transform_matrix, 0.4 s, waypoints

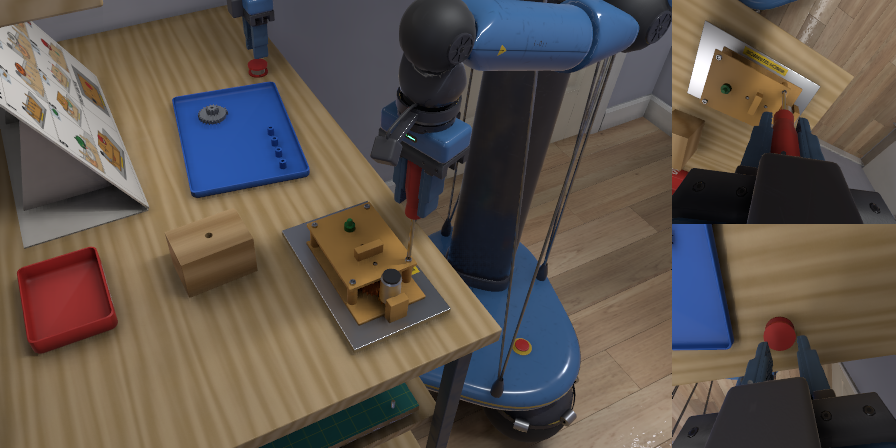R 20 -517 55, 0 0 -100, -69 -72 0, 30. L 466 -86 177, 0 0 -100, 43 90 0, 27. Base. Camera 1045 14 723, -66 -23 -72, -34 94 0
right matrix: 0.721 -0.693 0.000 0.020 -0.693 -0.721 -0.002 -0.517 0.001 0.002 -1.000 0.055; gripper: 0.030
left matrix: -0.903 0.430 0.003 0.466 0.430 0.903 0.000 -0.086 -0.003 0.001 -1.000 0.177; gripper: 0.027
base: 0.000 0.000 0.000

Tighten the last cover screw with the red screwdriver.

right matrix: 0.732 -0.682 0.003 0.020 -0.682 -0.732 0.003 -0.516 0.000 -0.005 -1.000 0.055
left matrix: -0.992 -0.126 0.003 0.467 -0.126 0.992 0.001 -0.085 -0.003 0.000 -1.000 0.183; gripper: 0.000
base: 0.000 0.000 0.001
